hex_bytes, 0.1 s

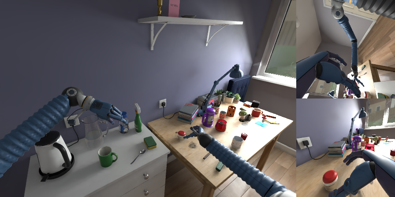R 313 698 858, -47 63 62, 71 -15 69, 94, tips 15 -16 141, 24 93 142, 6 93 142, -9 31 70. L -141 396 562, 53 79 32, -80 33 50, 55, tips 15 8 141, 15 -91 142, 7 -34 80, -9 -31 70. Camera 800, 0 43 90, 100 0 0

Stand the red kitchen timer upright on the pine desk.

81B804798800800800375805817803800800800800800800800800800800800800800800800865800800800800800800800800800800800800
